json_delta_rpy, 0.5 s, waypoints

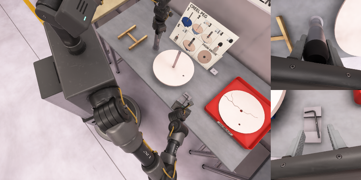R 499 -280 83, 62 31 -72, 45 -89 0, 50. L 547 227 202, 0 0 -100, -7 -100 0, 41. Base. Camera 124 -399 1086, 11 33 -94, 91 -41 -3

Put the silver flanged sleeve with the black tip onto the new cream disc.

{"right": {"position": {"x": -0.8, "y": -0.3, "z": 0.2}}, "left": {"position": {"x": 3.9, "y": -28.9, "z": 189.3}, "rotation": {"roll": 0.1, "pitch": -0.1, "yaw": 0.0}, "grip": 0.28}}
